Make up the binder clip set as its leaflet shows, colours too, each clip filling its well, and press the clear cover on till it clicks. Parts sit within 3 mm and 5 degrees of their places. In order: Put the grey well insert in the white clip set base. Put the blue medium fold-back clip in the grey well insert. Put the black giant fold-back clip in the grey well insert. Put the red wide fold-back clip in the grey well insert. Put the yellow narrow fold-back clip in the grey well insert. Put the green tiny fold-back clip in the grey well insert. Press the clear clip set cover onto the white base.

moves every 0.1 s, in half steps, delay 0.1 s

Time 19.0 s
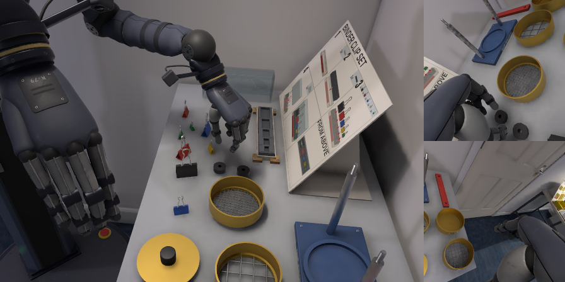C539 R468581327500600500561500421096t515488623i521606624m504606625r487607622l472604602e386538302 L513637411500600500430500572014t515474625i515434625m506457575r490460566l478461560e437593482

L432490409500546502500t500497499i500504499m500500499
L435496414498540502500t501486496i502513496m500500497r500499498l501499498e526512475
L447506425498532500500t500496499i500504499m500500499r500499500l501500500e517514469
L458520442500524500500t501489497i501510497m500500498r500500498l500500498e510512472
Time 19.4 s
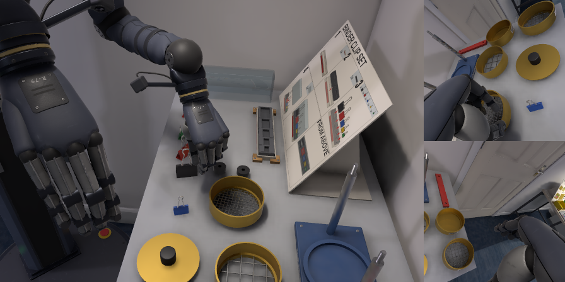C539 R468581327500600500561500421096t515488623i521606624m504606625r487607622l472604602e386538302 L499636391500600500457500590002t516466623i516442623m506457573r490460565l479461559e443594479

L471528463500516500500t499507502i498493502m500500502r500500501l500500501
L487532483498510500500t499506502i499493502
L497524493498506502500
L500512500r500500501
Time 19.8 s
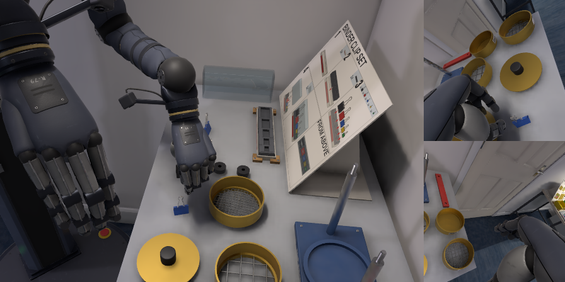C539 R468581327500600500561500421096t515488623i521606624m504606625r487607622l472604602e386538302 L494642384500600500468500595007t515469624i515438625m506457574r490459565l479461559e445596475

L500502500500500500500
hold
hold
L498506500
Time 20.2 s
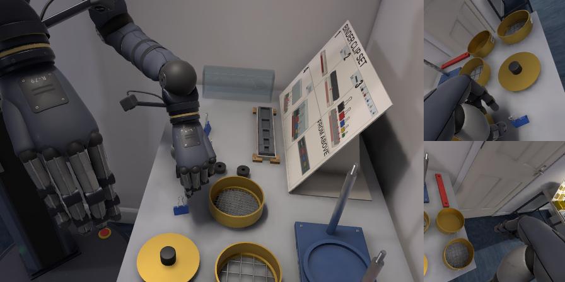C539 R468581327500600500561500421096t515488623i521606624m504606625r487607622l472604602e386538302 L494643384500600500468500595010t515471624i515437625m506456574r490460566l479461560e445596475

L496516499
L492524498500498500500
L490528498
L488528497
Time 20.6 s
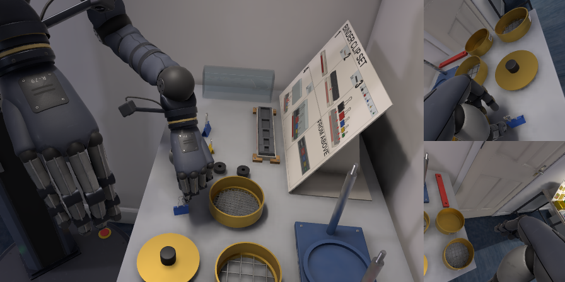C539 R468581327500600500561500421096t515488623i521606624m504606625r487607622l472604602e386538302 L492647384500600500467500595010t515471624i515437625m506456574r490460566l479461560e444596474

L490524498
L494516499
L498506500500498500500
hold
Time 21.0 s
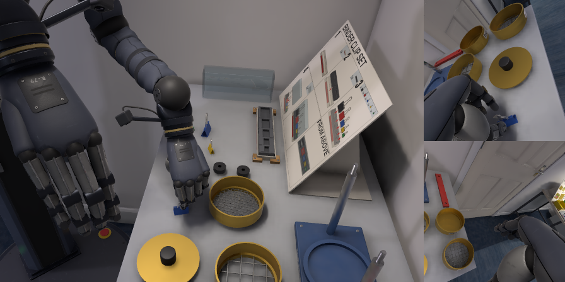C539 R468581327500600500561500421096t515488623i521606624m504606625r487607622l472604602e386538302 L491651383500600500467500594010t515471624i515437625m506456574r490460566l479461560e442597473

L500500500
Lt501498500
Lt500494500i500504500
hold
Lt500495500i500504500
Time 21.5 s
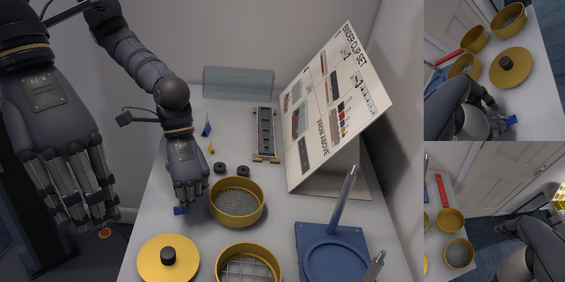C539 R468581327500600500561500421096t515488623i521606624m504606625r487607622l472604602e386538302 L491651383500600500467500594006t515468624i515438625m506457574r490460566l479461560e442597473

Lt500495500i500505500
Lt500495500
Lt500495500i501505500
Lt500495500i501505500
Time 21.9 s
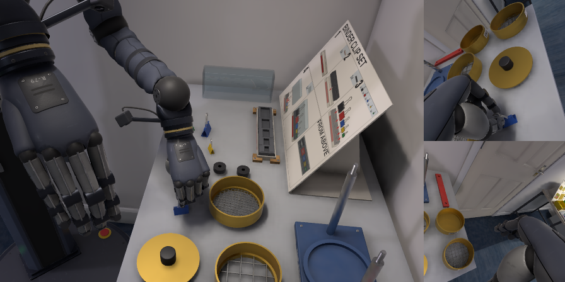C539 R468581327500600500561500421096t515488623i521606624m504606625r487607622l472604602e386538302 L491651383500600500467500594000t515462625i516443626m506457574r490460566l479461560e442597473

Lt500496500i501505500
L500484500t500497499i500503499
L502460502500496500500t500495498i500504498m500500497r500500498l500500498
L513438517500486500500t501493498i501505498r500500497
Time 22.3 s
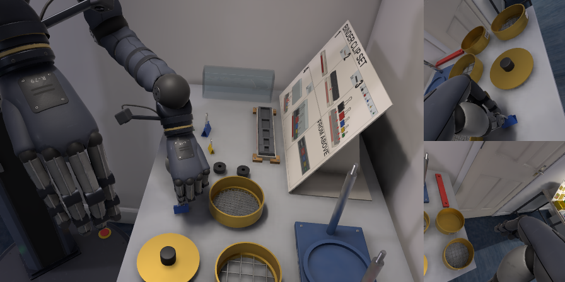C539 R468581327500600500561500421096t515488623i521606624m504606625r487607622l472604602e386538302 L491649383500600500466500594000t515460625i516445626m506457574r490460566l479461560e442597473

L531426537500476500500t501493498i501506498m500500497l500500497e483496511
L552438563500464500500m500500497r500500497
L570464583498456500500l500499498
L580484593498450500500
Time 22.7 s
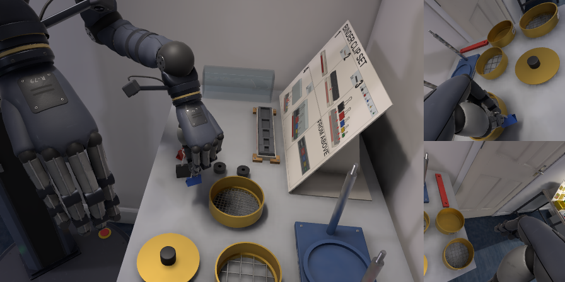C539 R468581327500600500561500421096t515488623i521606624m504606625r487607622l472604602e386538302 L499635394500600499447501585000t515459625i516445626m506456570r490460562l478461557e439596476

L583494598500446500500e484492517
L583500598500442498500e493492515
L585502599500440498500e494500501
L583500598500442498500e497508485
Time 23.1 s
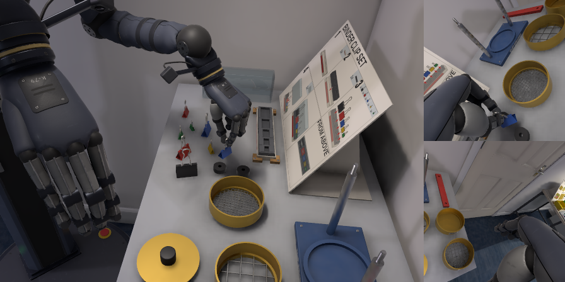C539 R468581327500600500561500421096t515488623i521606624m504606625r487607622l472604602e386538302 L517634415501600498417502556000t515459625i516445626m506456569r490460562l478460556e435593480

L583500596500444498500e511506486
L582504594501448496500e521506486
L580508591503452497500e526508483
L567518578502462498500e527510481
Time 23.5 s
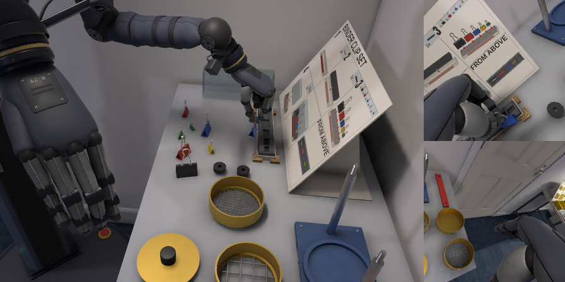C539 R468581327500600500561500421096t515488623i521606624m504606625r487607622l472604602e386538302 L535634437503600499402503518000t515459625i516445626m506456569r490460562l478460556e437594478

L552532561500472498500
L533542538500482498500
L513540515502490498500
L503528503502494498500
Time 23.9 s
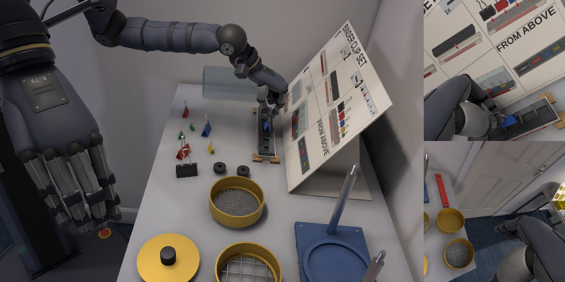C539 R469581327500600500561500421096t515488623i521606624m504606625r487607622l472604602e386538302 L545641449503600499400503499000t515459625i516445626m506456569r490460562l478460556e442596474

L500514500
L498504498500500500500
hold
hold
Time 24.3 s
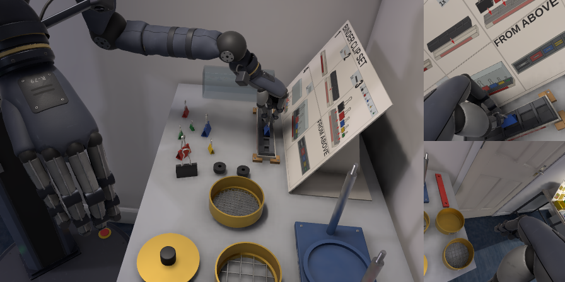C539 R468581327500600500561500421096t515488623i521606624m504606625r487607622l472604602e386538302 L545644448504600500400504497000t515459625i516445626m506456569r490460562l478460556e442597472

L498500502498502498500
L493502503495504493500
L491504502495504493500
L496506501
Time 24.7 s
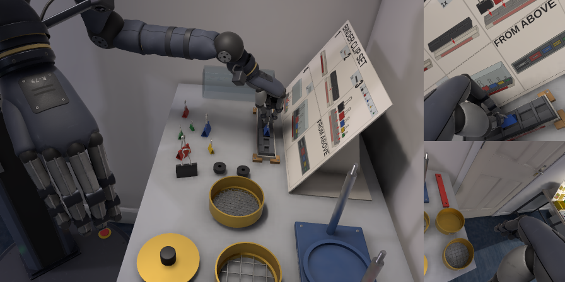C539 R469581327500600500561500421096t515488623i521606624m504606625r487607622l472604602e386538302 L544645449507600498400507499000t515459625i516445626m506456569r490460562l478460556e440597473

L500508500500500498500
L500512498e503496507
L500512500e506494511
L500506502
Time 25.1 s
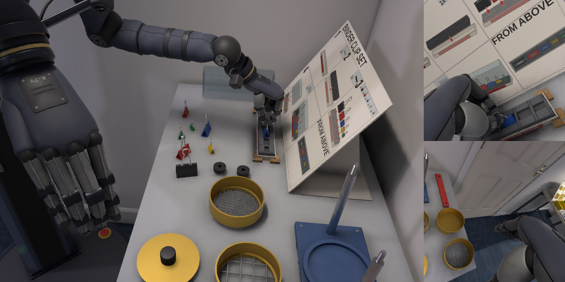C539 R468581327500600500561500421096t515488623i521606624m504606625r487607622l472604602e386538302 L544647448508600498400508499000t515459625i516445626m506456569r490460562l478460556e439596474

hold
hold
Lm500500499r500499499l501500499
Lt500497499i500503499
Lt500501500i500499500m500500501r500501500l500500501
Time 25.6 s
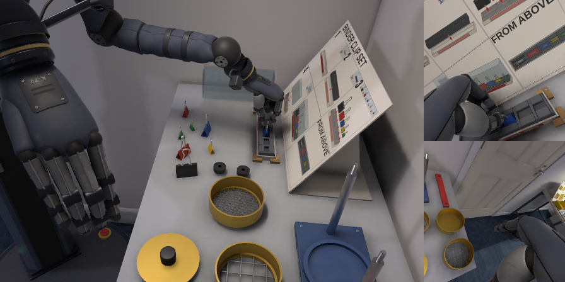C539 R468581327500600500561500421096t515488623i521606624m504606625r487607622l472604602e386538302 L544647449508600498400508499000t515459625i516445626m506456569r490459561l478460556e439596475

Lt500502500i500498500m500500501r500501501l499500501
Lt500503500i500497500
Lt500504500i499496500
Lt500508500i499494500m500500501r500500501l501500501
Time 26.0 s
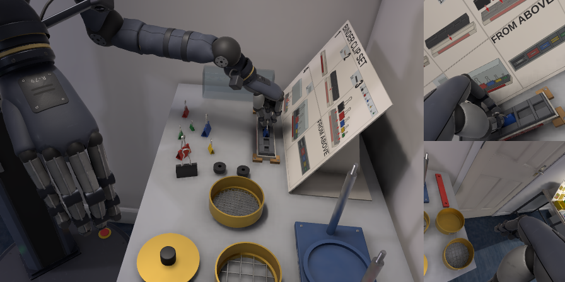C539 R468581327500600500561500421096t515488623i521606624m504606625r487607622l472604602e386538302 L544647449508600498400508499000t515461625i516443626m506456570r490460562l478460556e439596475

Lm500500502r500500502
Lm500500502l500500502
Li500499500m500500502r500500502
Lm500500502r500500502l500500501
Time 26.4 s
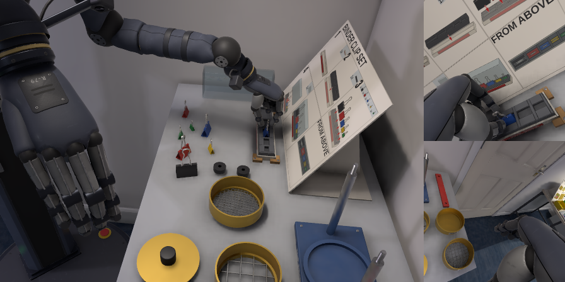C539 R468581327500600500561500421096t515488623i521606624m504606625r487607622l472604602e386538302 L544647449508600498400508499006t515468625i515438626m506456572r490460563l478460557e439596475

Lr500500502l501501502
hold
Lm500500501l500501501
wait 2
L500484500t500502500i499498500l501500500
L498460500500502500500
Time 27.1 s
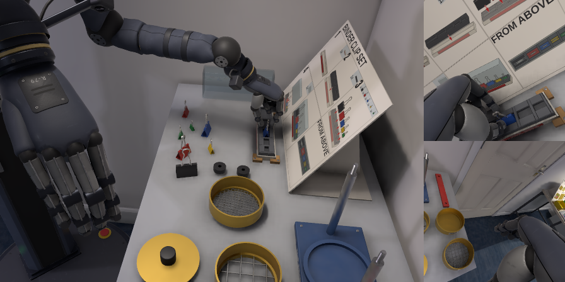C539 R468581327500600500561500421096t515488623i521606624m504606625r487607622l472604602e386538302 L544647449508600498400508499007t515469625i515438626m506456574r490460566l478461560e439596475

L477452485500514502500i500498500
L447460462502534502500
L427472449502550502500
L421482448501558504500
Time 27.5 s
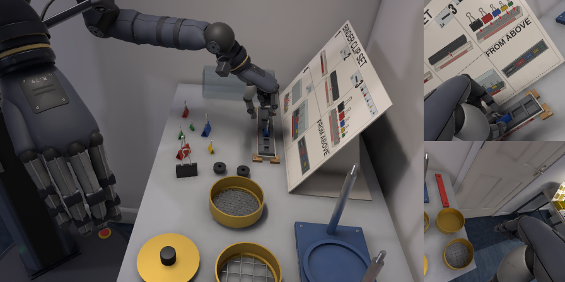C539 R469581327500600500561500421096t515488623i521606624m504606625r487607622l472604602e386538302 L536638443507600497402507517010t515471625i515436626m506456574r490460566l479461560e437593481

L425490449501560504500
L429494452501562504500
L431494452501562504500
L431494452502562502500
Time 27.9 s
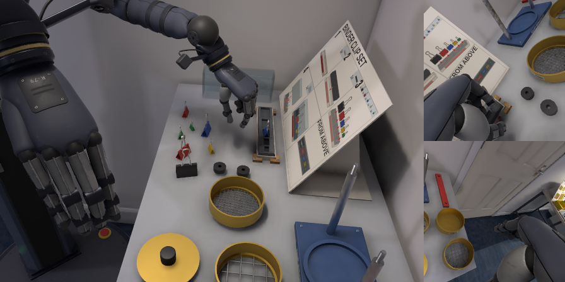C539 R468581327500600500561500421096t515488623i521606624m504606625r487607622l472604602e386538302 L520635432503600497419504558010t515471625i516436626m506456574r490460566l479461560e437583496

L431494450502560502500
L429492450503558503500
L433492452503552503500
L438494458502542502500
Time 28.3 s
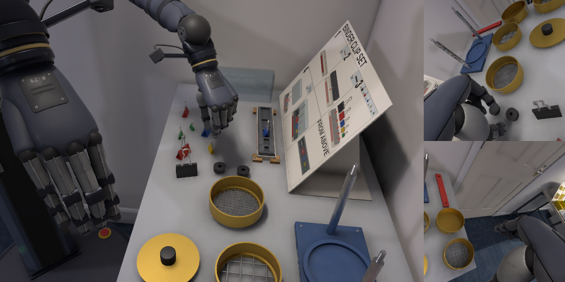C539 R468581327500600500561500421096t515488623i521606624m504606625r487607622l472604602e386538302 L504634421500600499452501588010t515471625i516436626m506456574r490460566l479461560e446572505

L450502466500530500500
L468510477500518500500
L484512488500510500500
hold
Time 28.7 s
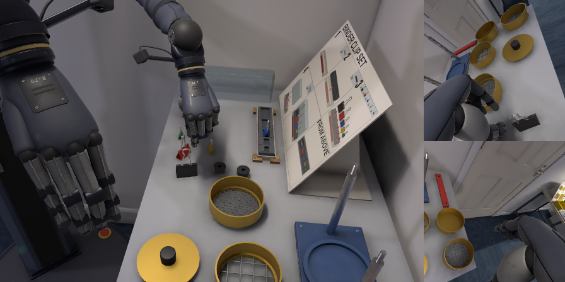C539 R468581327500600500561500421096t515488623i521606624m504606625r487607622l472604602e386538302 L495635414500600500470500595010t515471625i516436626m506456574r490460566l479461560e452570506

hold
hold
L500502500
L496512499
L493522496
